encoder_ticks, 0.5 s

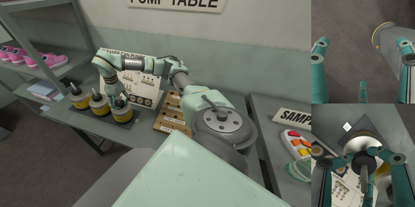R joints 73 46 -67 104 -146 129 149, 491 -257 106, -1 -1 -100, 78 63 -1, 48, tips 0 -30 146, 33 -2 144, -13 29 144. L joints 95 84 -79 135 -123 126 -64, 301 383 189, 0 0 -100, 33 -95 0, 142, tips 0 82 147, 71 -41 147, -71 -41 147. Torso joints 444. Base. Head -50 48. Camera 76 -61 565, 43 -52 -74, -77 -64 0
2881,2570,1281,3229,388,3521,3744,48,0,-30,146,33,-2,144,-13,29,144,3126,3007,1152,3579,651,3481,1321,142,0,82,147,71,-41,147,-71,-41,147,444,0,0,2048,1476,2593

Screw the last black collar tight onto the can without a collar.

2879,2569,1286,3230,387,3522,3755,68,0,-45,147,38,16,147,-31,28,146,3126,3007,1152,3579,651,3481,1321,142,0,82,147,71,-41,147,-71,-41,147,444,0,0,2048,1476,2593
